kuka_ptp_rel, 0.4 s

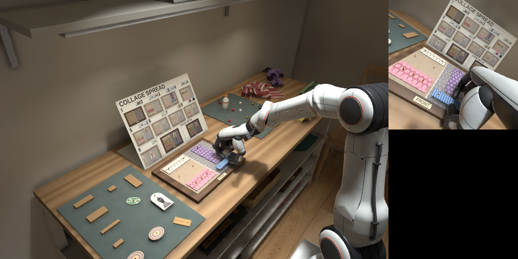R joints 32 10 117 36 36 -75, 572 -199 38, -1 8 -100, 100 0 -1, 6, tips 25 47 155, 26 84 157, 9 64 89, -15 60 80, -31 59 72. Torso joints 379. Base. Camera 76 600 790, 54 -64 -54, -75 -66 3

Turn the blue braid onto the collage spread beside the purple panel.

PTP_REL {A1 -0.21, A2 -0.04, A3 0.17, A4 0.13, A5 -0.24, A6 0.14}
GRIP(0.0)
